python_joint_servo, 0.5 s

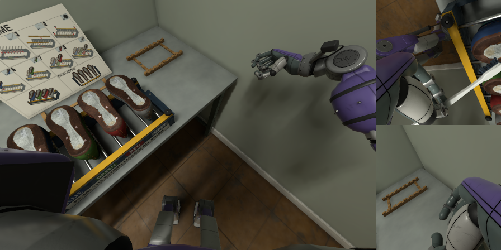R joints 53 50 -27 90 98 -53 20, 544 -182 192, -13 81 -57, 99 12 -5, 13, tips 17 27 107, 17 67 108, 6 44 74, -10 40 66. L joints -54 19 81 122 127 -101 130, 97 383 241, 78 -60 -18, 46 35 82, 0, tips 16 -38 124, 22 -53 125, 4 -52 125, -12 -51 121. Torso joints 467. Base. Head 6 63. Camera 132 6 535, 45 5 -89, 10 -100 0
right.servo_j([0.922, 0.869, -0.477, 1.566, 1.715, -0.929, 0.350])
right.gripper.move(0.013)
right.move_thumb(0.017, 0.027, 0.107)
right.move_index(0.017, 0.067, 0.108)
right.move_middle(0.006, 0.044, 0.074)
right.move_ring(-0.010, 0.040, 0.066)
left.servo_j([-0.947, 0.340, 1.409, 2.122, 2.210, -1.758, 2.277])
left.gripper.move(0.000)
left.move_thumb(0.016, -0.038, 0.124)
left.move_index(0.022, -0.053, 0.125)
left.move_middle(0.004, -0.052, 0.125)
left.move_ring(-0.012, -0.051, 0.121)
torso.move(0.467)
base.move(0.000, 0.000, 0.000)
head.move(0.100, 1.099)

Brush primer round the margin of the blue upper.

right.servo_j([0.921, 0.867, -0.478, 1.562, 1.716, -0.929, 0.346])
left.servo_j([-0.869, 0.692, 1.338, 1.767, 2.197, -1.729, 2.264])
left.move_thumb(0.018, -0.073, 0.105)
left.move_index(0.019, -0.031, 0.114)
left.move_middle(0.004, -0.044, 0.120)
left.move_ring(-0.012, -0.046, 0.119)
torso.move(0.468)
head.move(0.100, 1.098)
